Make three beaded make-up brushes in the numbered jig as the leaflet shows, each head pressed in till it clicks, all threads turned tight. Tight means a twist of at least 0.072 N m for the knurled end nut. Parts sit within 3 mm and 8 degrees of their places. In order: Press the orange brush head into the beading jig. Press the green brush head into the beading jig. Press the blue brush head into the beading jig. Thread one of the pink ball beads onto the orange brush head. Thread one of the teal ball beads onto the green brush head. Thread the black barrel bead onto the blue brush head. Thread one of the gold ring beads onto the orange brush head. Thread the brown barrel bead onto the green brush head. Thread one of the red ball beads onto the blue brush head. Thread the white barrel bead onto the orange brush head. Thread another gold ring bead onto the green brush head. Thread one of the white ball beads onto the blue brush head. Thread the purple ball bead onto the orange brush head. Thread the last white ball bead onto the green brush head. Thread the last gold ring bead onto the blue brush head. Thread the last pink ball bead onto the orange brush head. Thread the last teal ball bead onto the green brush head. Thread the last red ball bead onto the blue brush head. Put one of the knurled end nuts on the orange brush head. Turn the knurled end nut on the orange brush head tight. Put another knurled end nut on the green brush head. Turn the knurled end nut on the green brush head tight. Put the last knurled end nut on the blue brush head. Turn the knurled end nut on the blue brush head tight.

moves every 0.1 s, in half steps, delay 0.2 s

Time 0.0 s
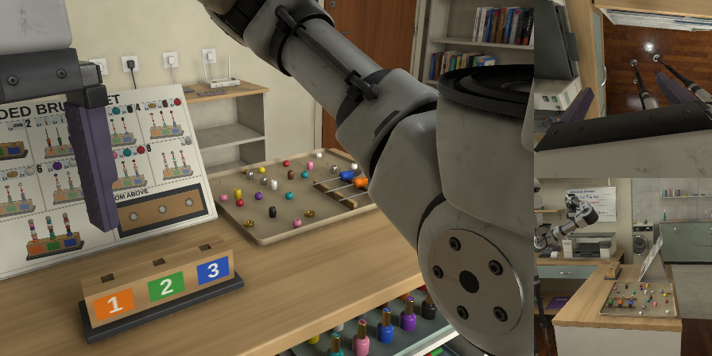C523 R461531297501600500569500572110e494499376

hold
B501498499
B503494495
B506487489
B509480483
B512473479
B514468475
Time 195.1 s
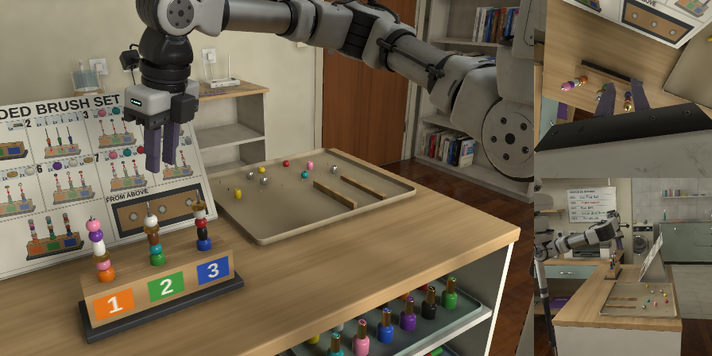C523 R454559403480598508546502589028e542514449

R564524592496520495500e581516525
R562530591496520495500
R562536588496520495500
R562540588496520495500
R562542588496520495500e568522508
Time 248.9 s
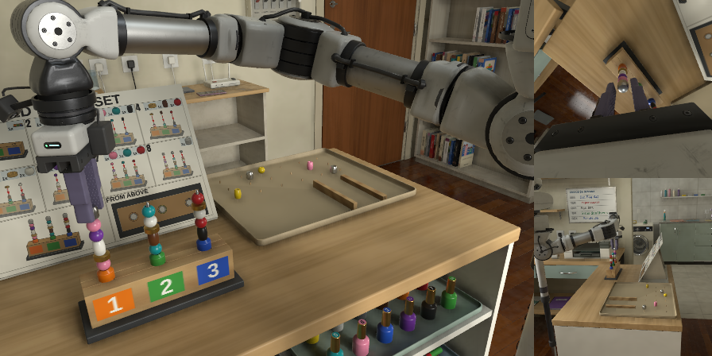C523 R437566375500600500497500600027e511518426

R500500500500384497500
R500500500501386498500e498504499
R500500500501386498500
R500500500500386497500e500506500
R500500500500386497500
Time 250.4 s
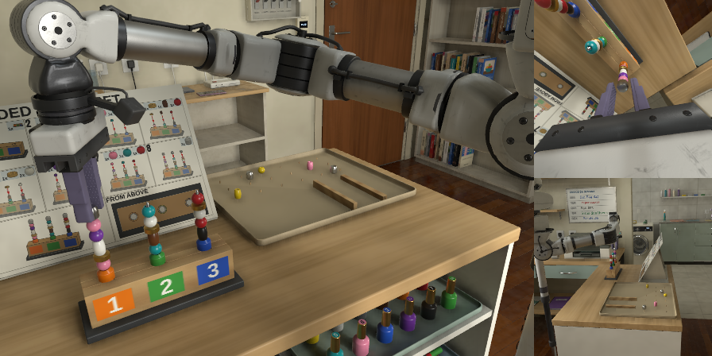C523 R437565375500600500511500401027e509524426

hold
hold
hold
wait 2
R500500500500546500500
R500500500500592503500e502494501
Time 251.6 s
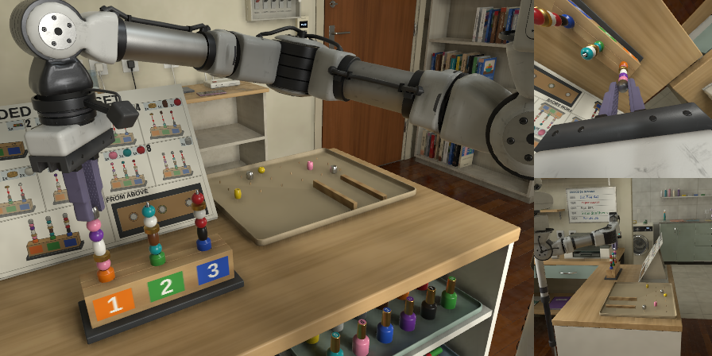C523 R437566375500600500484500401018e509524426

R500500500500614503500e504486501
R500500500500614503500
R498500499500616503500
R498500499500616503500e502494501
R498500499499614504500e503488502
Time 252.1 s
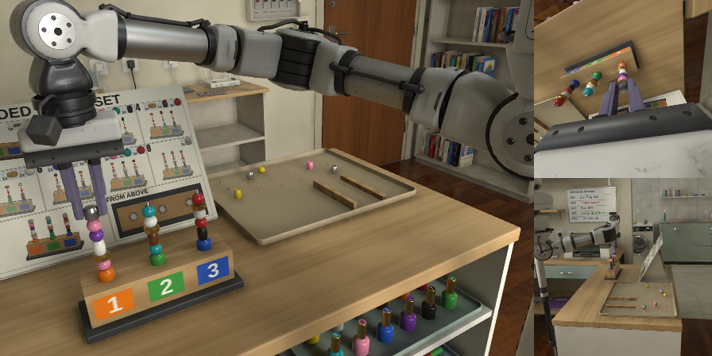C523 R437566375500600500403500474018e510522426

R500500500499614504500
R500500500500614503500e504490501
R500500500500614503500
R498500499500616503500e504484498
R499500502500616503500
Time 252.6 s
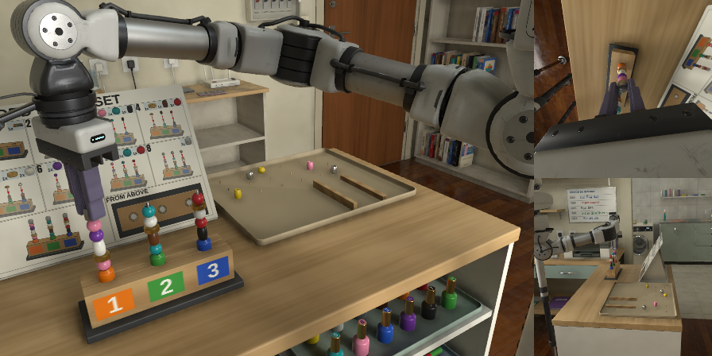C523 R437566375500600500429500570018e510520426

R499500502499614502500e503486500
R500500500499614502500
R500500500500616503500e504488501
R500500500500616503500
R500500500499614504500e504486501
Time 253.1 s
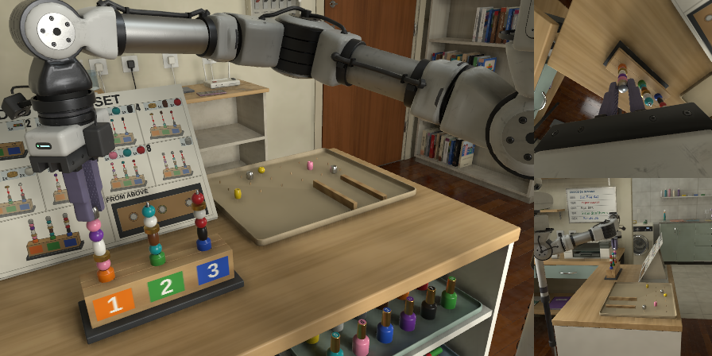C523 R437566375501600500524500597018e511517425

R498500499499614504500e506480499
R498500499500614503500
R498500499499616502500e504482495
R500500500499610504500
R500500500500584503500
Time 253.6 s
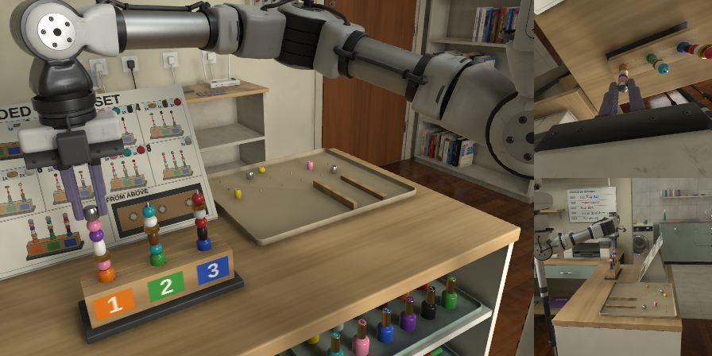C523 R437566375500600501596499528018e511513425

R500500500499556502500
R500500500500496500500
hold
hold
hold
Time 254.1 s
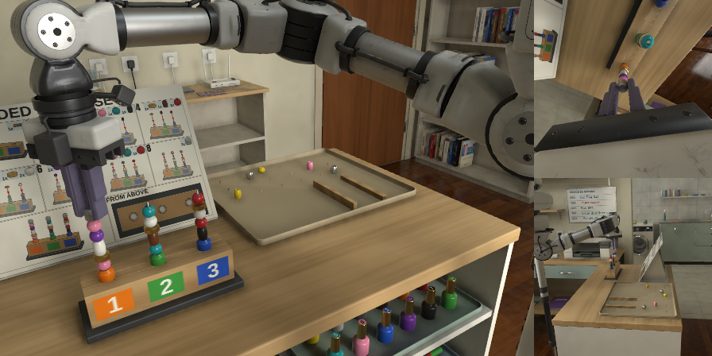C523 R437566375500600500596500471018e512511425

hold
R500500500500522500500e502488497
R500500500500542500500
R500500500500534500500
hold
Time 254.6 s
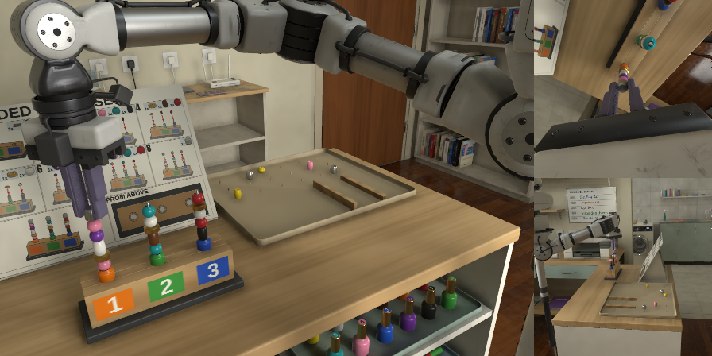C523 R437566375501600500594500467018e512510425

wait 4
R499500502
hold
hold
R499500502502508501500
R499500502502516501500
hold
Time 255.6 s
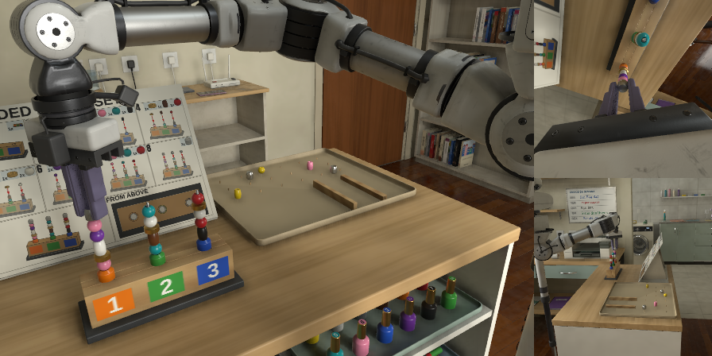C523 R437566375501600500591499458018e512510424

R500500500
hold
hold
R500500500499502502510
R500500500499502502509
hold
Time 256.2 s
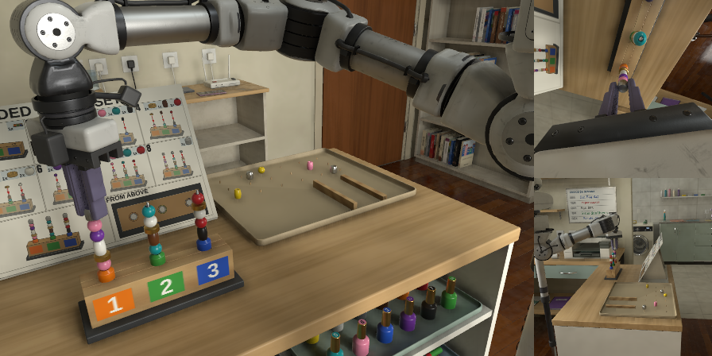C523 R437566375501600500588500452018e512509424

hold
hold
hold
R500500500501478498500
R500500500501438498500
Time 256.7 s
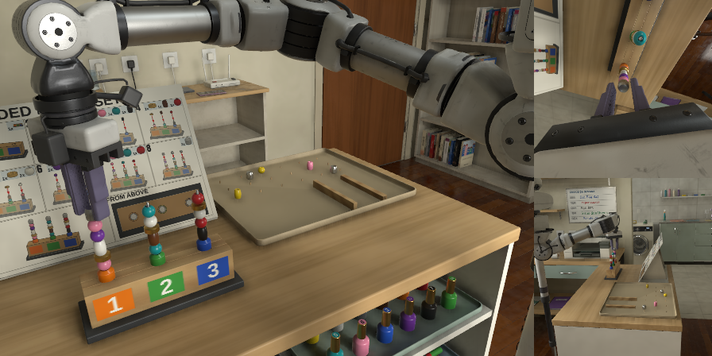C523 R437566375500600500587500451027e513509425

R500502500500408497500e498514503
R500502500500398497500
R500500500500398497500e498514503
R500500500500398497500
R500500500500398497500e499510502
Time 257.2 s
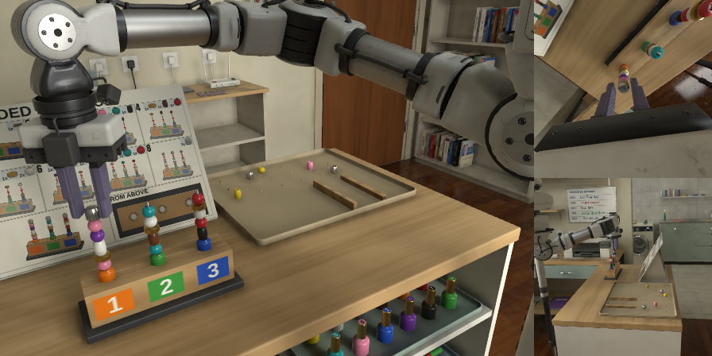C523 R437566375500600500600499506027e512512425

R500500500498398499500
R500500500500398500500
R500500500501398498500e497512500
R500500500501398498500
R500500500500398497500e497508500
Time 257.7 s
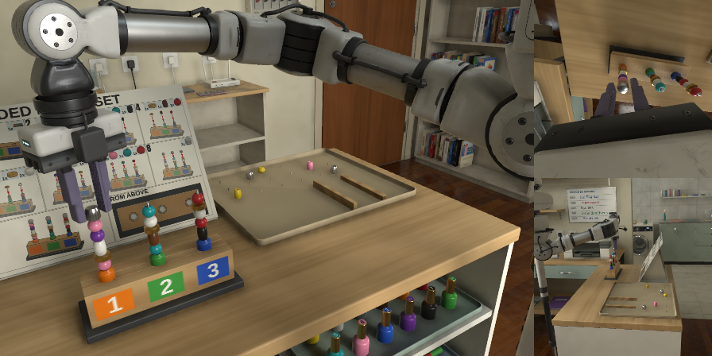C523 R437566375500600500563500578027e511516426

R500500500500420497500
R500500500501460498500
hold
R500500500500500500500
hold
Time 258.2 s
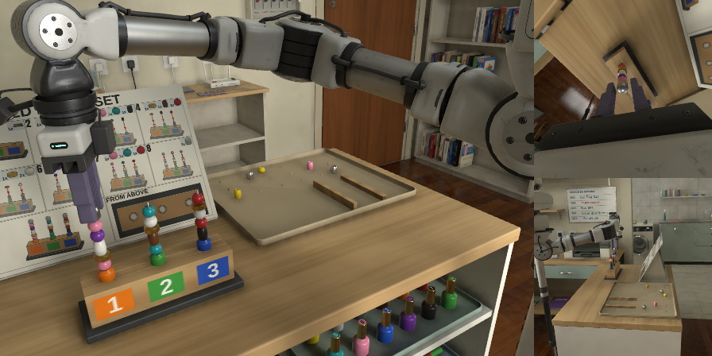C523 R437566375500600500486500599027e511518426

R500490500
R502474501
R509460519500498500500
R523452547500496500500
R537458574500494500500e551476545
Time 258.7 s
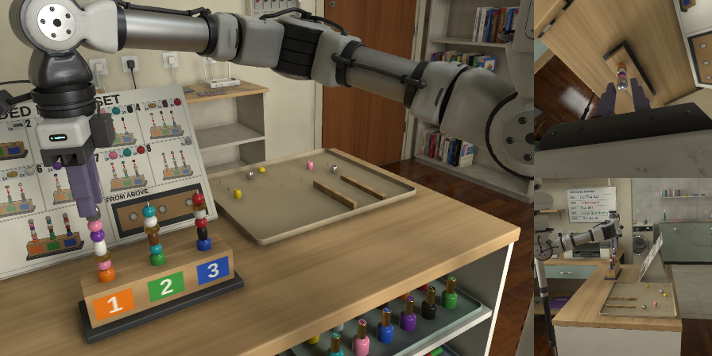C523 R437563376500600500485500599027e511517426

R546478593500492500500
R547494602501492498500
R549502603500492497500
R549502603500492497500e571506552
R549502603500492500500e576488546
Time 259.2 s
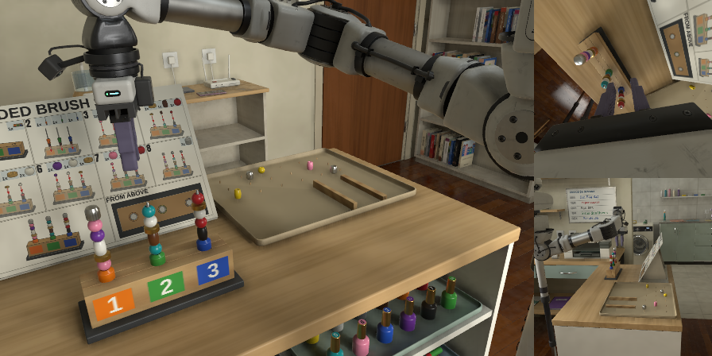C523 R446556395500600500480500598027e523514437

R547508602500492500500e579478538
R546514603501492498500e572492533
R544522602501492498500e564514532
R540530601498492499500e560522529
R538536600498492499500
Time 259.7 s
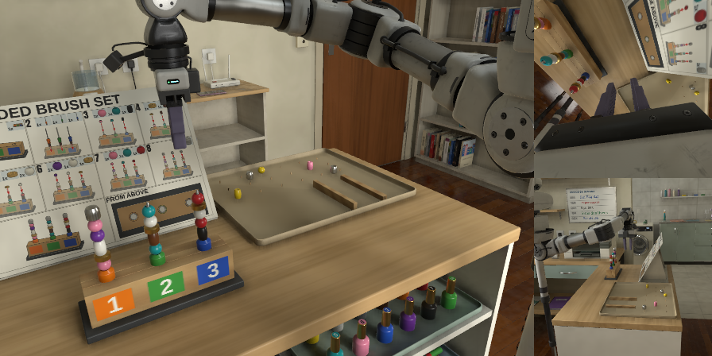C523 R459558425500600500472500596027e543513449

R535544598501492498500
R532550595501492498500
R530554594500492500500e538530516
R530556594500492500500e538528513
R531556593500492500500e532530511
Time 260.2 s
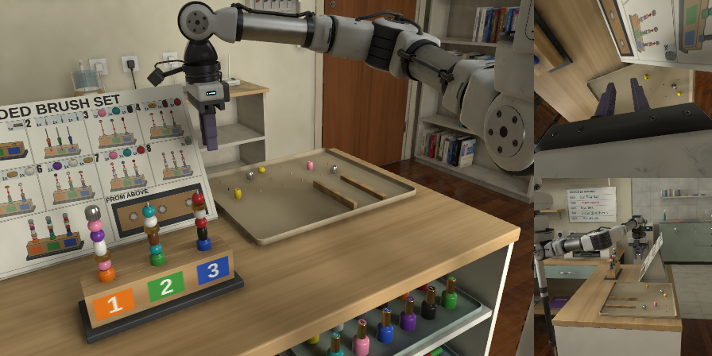C523 R468569450501600500465501594027e556521456

R531556593500492500500e526532509
R530556594502492501500e524530508
R530556594502492501500e518526506
R531556593500492500500
R529554589500492500500
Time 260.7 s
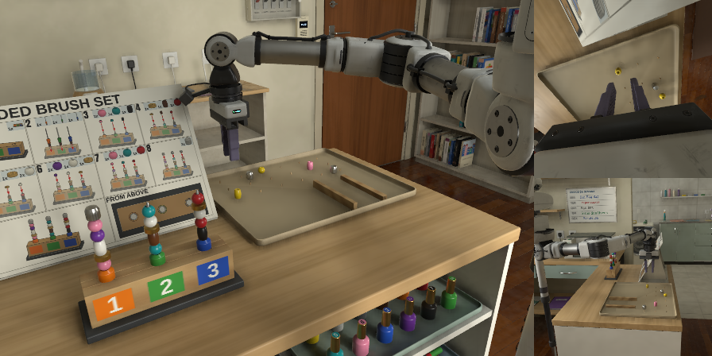C523 R476584475500600500458500591027e564529459

R527550585500492500500
R522540571502494501500
R514528548502496501500
R508516526
hold
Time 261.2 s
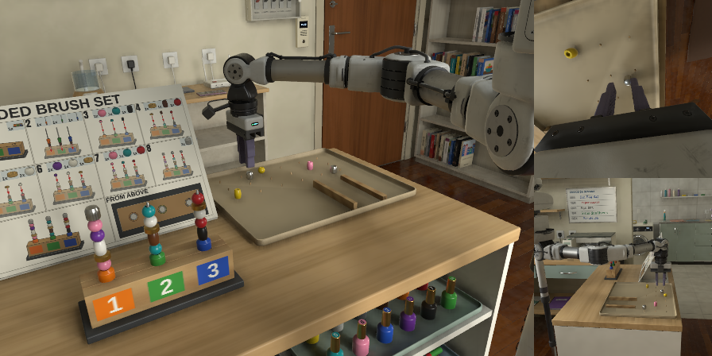C523 R483596495500600499452501588027e566536459

hold
hold
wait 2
R499500502
hold
R500500500
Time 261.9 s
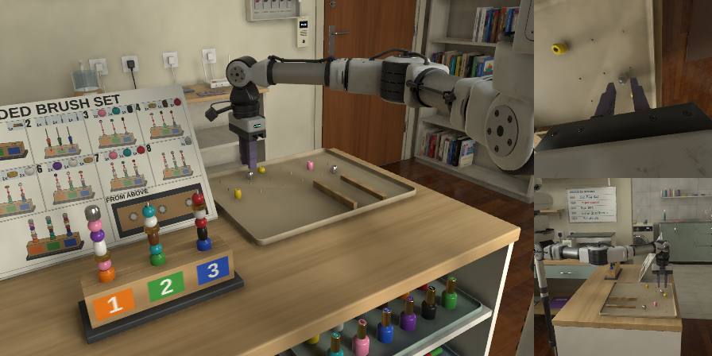C523 R484599498500600500451500587027e565537459

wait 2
R500510500
R500522500
R502532501e500512500
R502534501e500506500
R500524500e497504500
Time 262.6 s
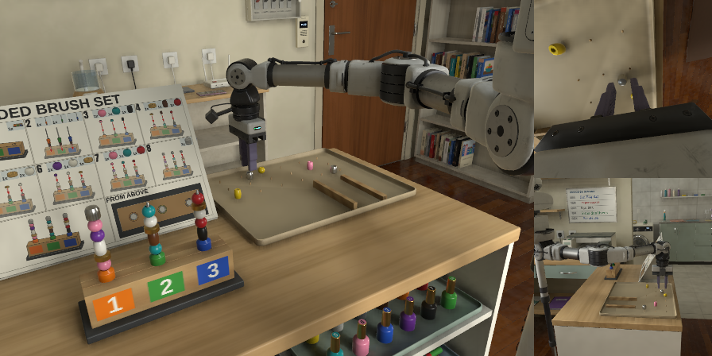C523 R484601498500600500451500587027e565539459

R500512500e500508500
hold
hold
hold
R498500499500500500486
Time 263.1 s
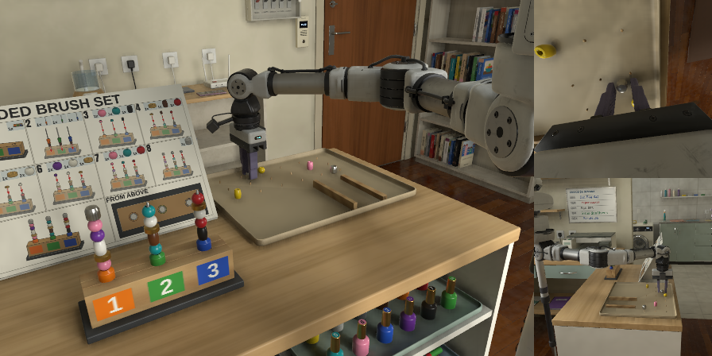C523 R484606498500600500451500587027e565540459

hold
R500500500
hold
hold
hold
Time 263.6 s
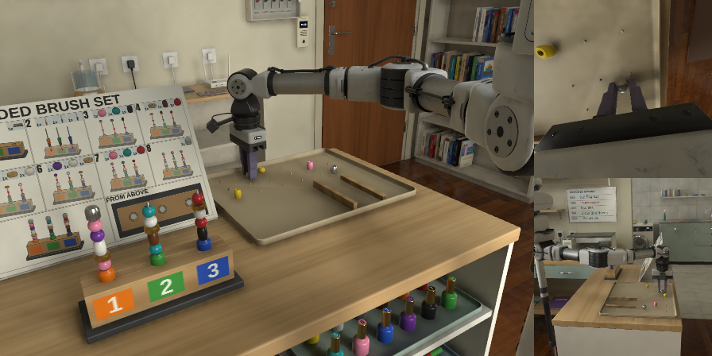C523 R484606498500600500451500587022e565540459

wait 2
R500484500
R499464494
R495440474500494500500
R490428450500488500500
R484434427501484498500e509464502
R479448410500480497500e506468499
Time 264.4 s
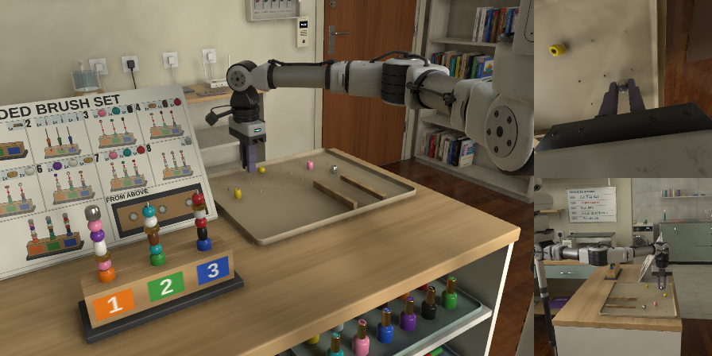C523 R484601497500600500451500587018e566537459

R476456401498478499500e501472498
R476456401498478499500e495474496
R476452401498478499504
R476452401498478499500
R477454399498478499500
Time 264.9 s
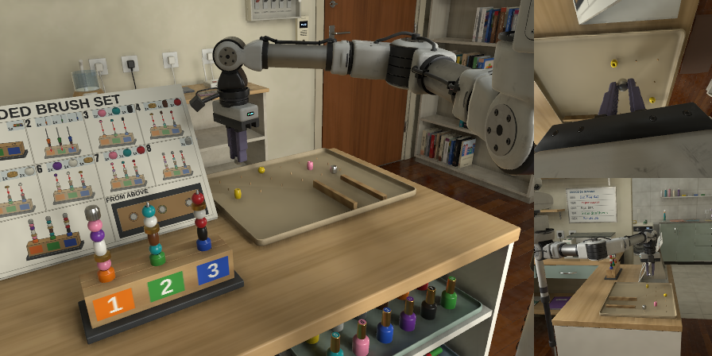C523 R478584474500600501436500576018e568529459

R476456401500478500500e478474493
R476454401500478500500e467470491
R476454401498478499500e465476490
R475456399498478499500e458478486
R475460399500478500500e455476484
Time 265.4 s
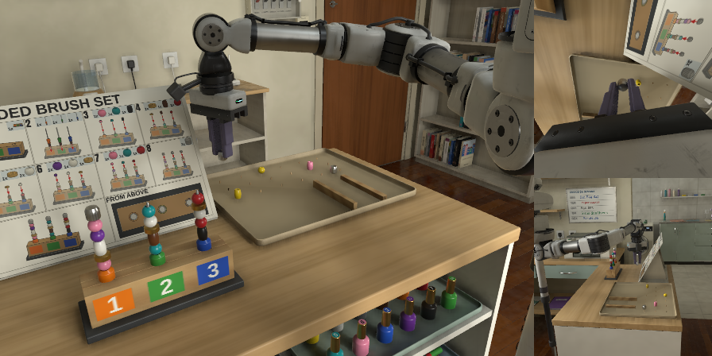C523 R472571447500600501422500562018e562523457

R471464397500478500500e451478482
R470470396497476500500e442482477
R467478396498476499500e436486473
R465484395500478500500e434486469
R464490394500478500500e430490463
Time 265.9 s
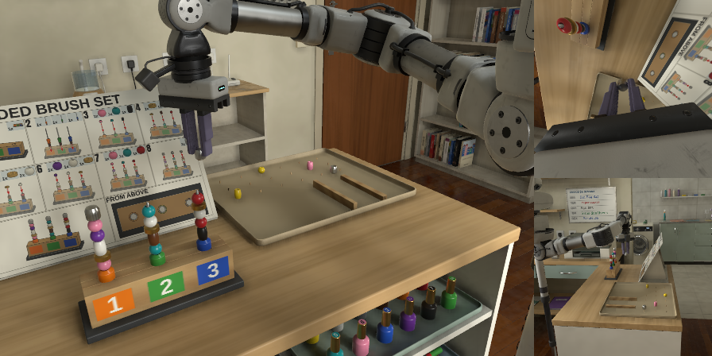C523 R467562423500600501412500547018e549517453

R463494396499478502500e430494461
R463498401499480502500e434494459
R466500411500482500500
R474502434500486500500
R484500458499490502500
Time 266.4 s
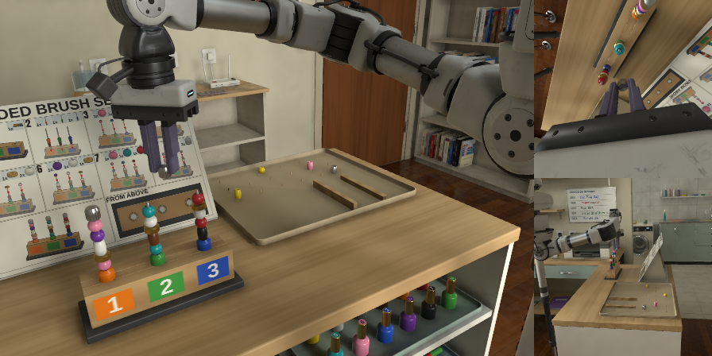C523 R457558393500600500403500526018e531514443

R493500482
hold
hold
R500500500
hold
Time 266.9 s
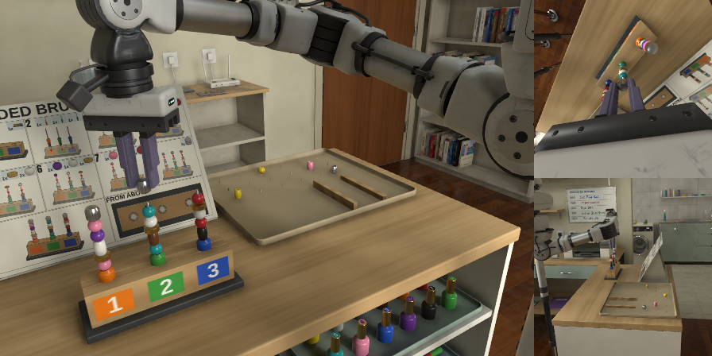C523 R453559383500600500402500519018e523514437

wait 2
R500514503
R500526507
R498526506
R499520502
R500514500
R500508500
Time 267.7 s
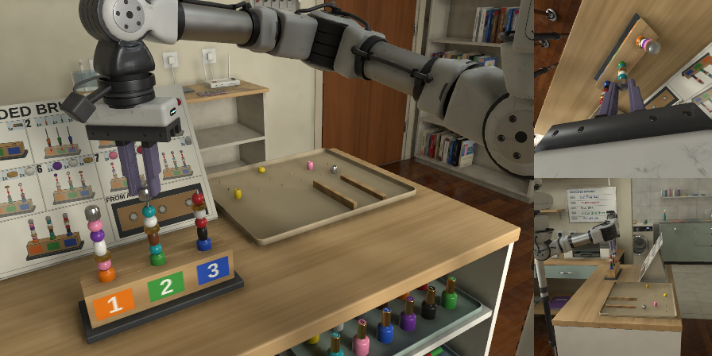C523 R453562384500600500402500519018e524517438

R500506500
hold
hold
R499506502500544500492e501490498
R499506502500588500500
R500504500500608503500e505476496
